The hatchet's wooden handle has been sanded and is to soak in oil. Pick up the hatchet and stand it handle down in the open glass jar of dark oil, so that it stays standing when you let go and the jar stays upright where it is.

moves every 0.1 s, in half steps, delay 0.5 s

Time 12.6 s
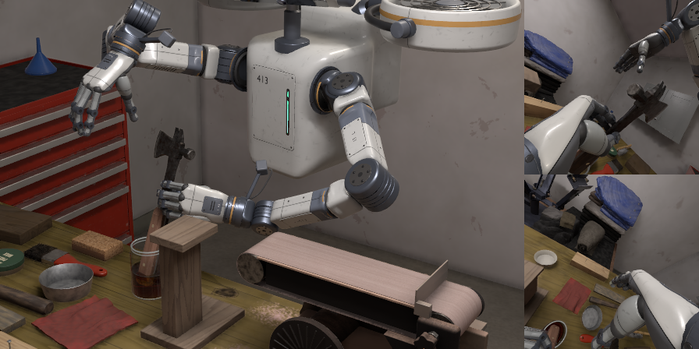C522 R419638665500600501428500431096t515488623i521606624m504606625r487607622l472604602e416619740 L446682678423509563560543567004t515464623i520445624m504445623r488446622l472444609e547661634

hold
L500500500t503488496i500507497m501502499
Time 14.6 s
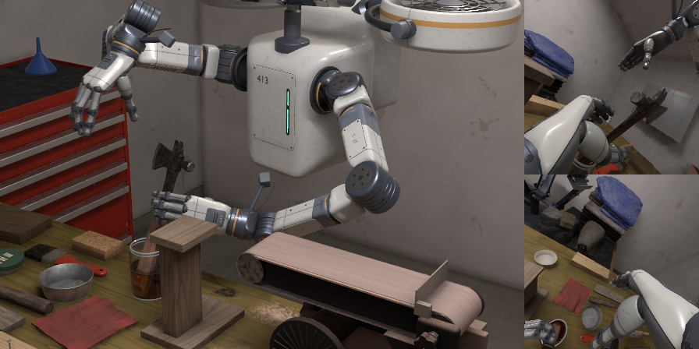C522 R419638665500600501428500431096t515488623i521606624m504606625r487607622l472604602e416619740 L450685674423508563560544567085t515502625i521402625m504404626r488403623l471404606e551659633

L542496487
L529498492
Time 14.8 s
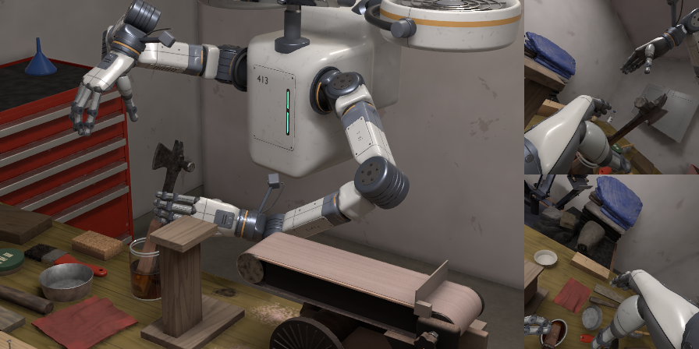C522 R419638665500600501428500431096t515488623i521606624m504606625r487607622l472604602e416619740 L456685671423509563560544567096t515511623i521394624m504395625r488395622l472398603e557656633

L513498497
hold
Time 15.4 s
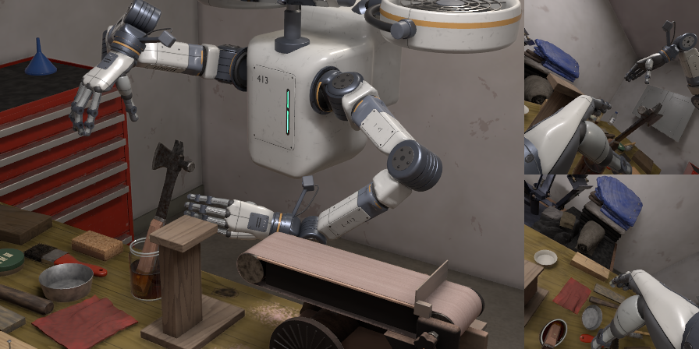C522 R419638665500600501428500431096t515488623i521606624m504606625r487607622l472604602e416619740 L471684666423508563560544567096t515512623i521394624m504394625r488393622l472395602e568650635

hold
hold
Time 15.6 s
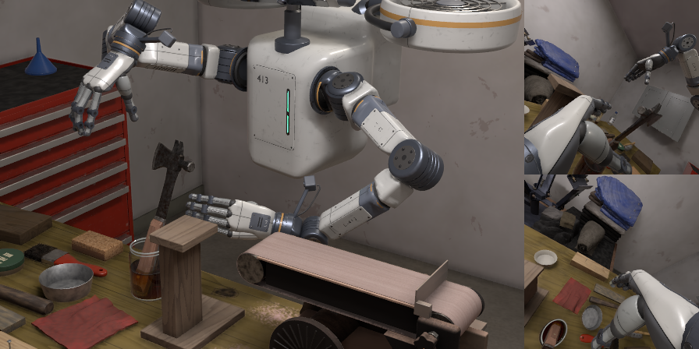C522 R419638665500600501428500431096t515488623i521606624m504606625r487607622l472604602e416619740 L471683666423508564560544567096t515512623i521394624m504394625r488393622l472395602e568650635

hold
hold
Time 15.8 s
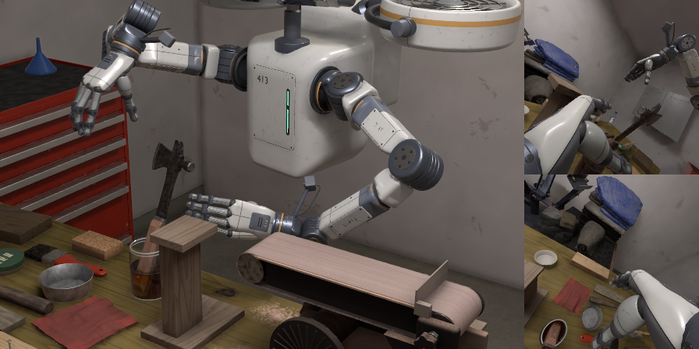C522 R419638665500600501428500431096t515488623i521606624m504606625r487607622l472604602e416619740 L471683666423508564560544567096t515512623i521394624m504394625r488393622l472395602e568650635

hold
hold
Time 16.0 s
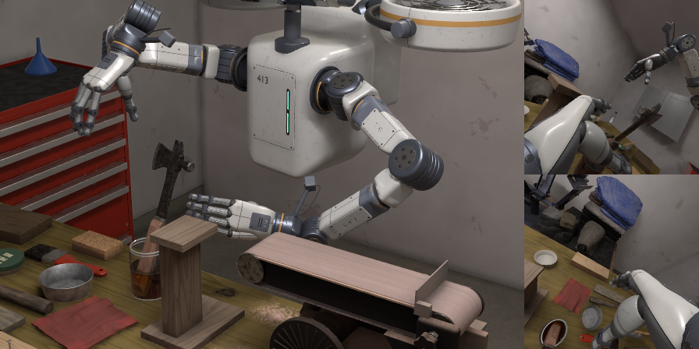C522 R419638665500600501428500431096t515488623i521606624m504606625r487607622l472604602e416619740 L471683666423508564560544567096t515512623i521394624m504394625r488393622l472395602e568650635

hold
hold
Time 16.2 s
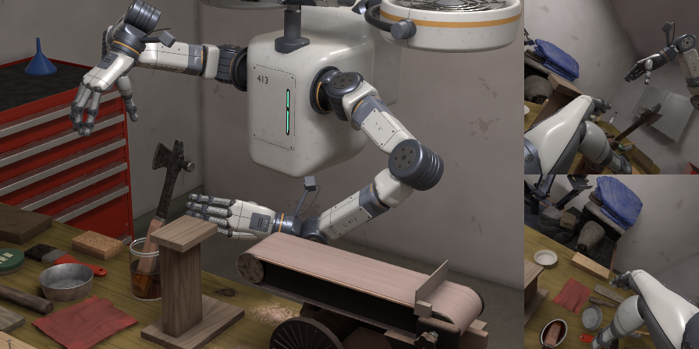C522 R419638665500600501428500431096t515488623i521606624m504606625r487607622l472604602e416619740 L471683666423508564560544567096t515512623i521394624m504394625r488393622l472395602e568650635

done
